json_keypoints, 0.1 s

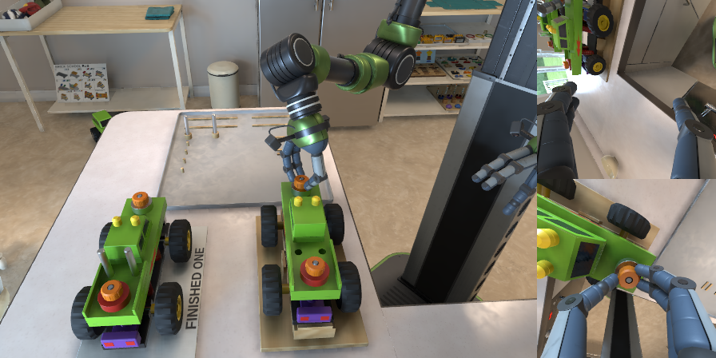R 533 -138 1084, -1 -4 -100, -9 -100 4, 21, tips 0 -18 145, 12 20 146, -12 20 147. L 298 141 1100, 65 -24 -72, -68 25 -69, 126, tips 0 75 145, 12 -74 147, -12 -74 147. Base. Camera 965 287 1567, -49 -61 -63, -78 63 0
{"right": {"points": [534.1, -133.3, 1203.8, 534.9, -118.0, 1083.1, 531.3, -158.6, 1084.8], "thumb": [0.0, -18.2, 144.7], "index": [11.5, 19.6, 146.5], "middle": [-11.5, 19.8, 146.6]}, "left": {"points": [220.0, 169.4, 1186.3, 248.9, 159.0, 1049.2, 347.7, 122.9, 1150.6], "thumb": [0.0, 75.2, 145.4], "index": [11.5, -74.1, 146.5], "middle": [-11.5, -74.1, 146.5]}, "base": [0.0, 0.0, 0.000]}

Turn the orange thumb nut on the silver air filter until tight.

{"right": {"points": [536.0, -134.6, 1204.0, 540.3, -127.6, 1083.6, 526.8, -149.7, 1084.6], "thumb": [0.0, -10.0, 142.1], "index": [11.5, 12.3, 144.0], "middle": [-11.5, 13.2, 144.5]}, "left": {"points": [219.8, 169.3, 1186.3, 248.9, 158.9, 1049.2, 347.6, 122.8, 1150.7]}}
